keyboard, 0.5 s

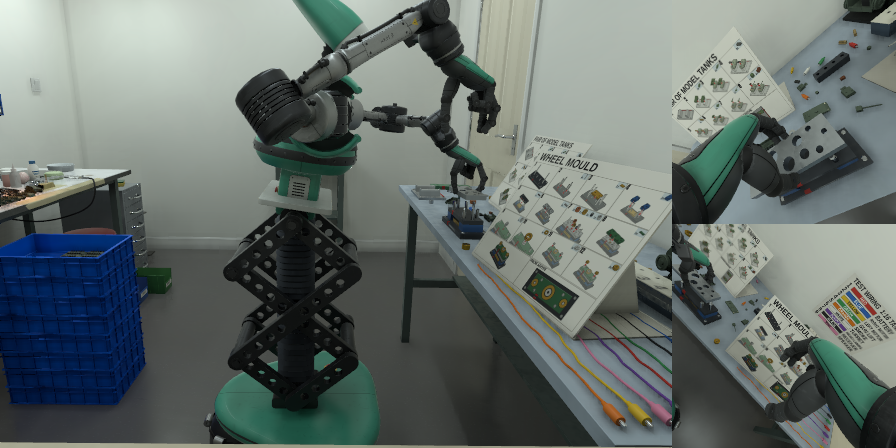R 257 39 903, 1 100 0, 96 -1 28, 68, tips 15 5 124, 23 88 125, 6 88 125, -10 40 66, -21 39 59. L 395 241 1307, 2 100 0, -100 2 -3, 52, tips 15 -14 124, 24 -81 125, 6 -81 126, -10 -43 55, -22 -42 51. Base. Camera 1164, 0 26 97, 100 -2 0

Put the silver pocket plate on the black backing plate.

R> x1 L> f6 s4 q1 x15
